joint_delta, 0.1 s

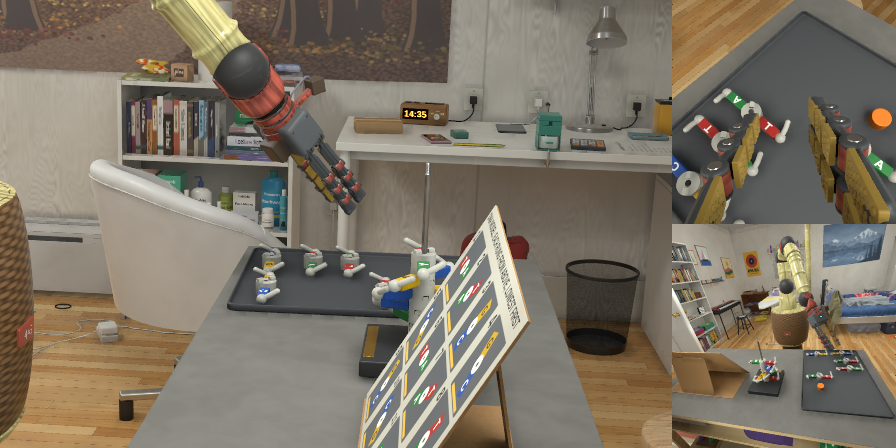R joints -22 -15 83 71 91 14 72, 608 305 153, 50 47 -73, 68 -73 1, 45. Torso joints 290. Camera 696 -1428 527, -5 97 -24, 100 6 3

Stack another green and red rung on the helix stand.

R538527557419474653388500
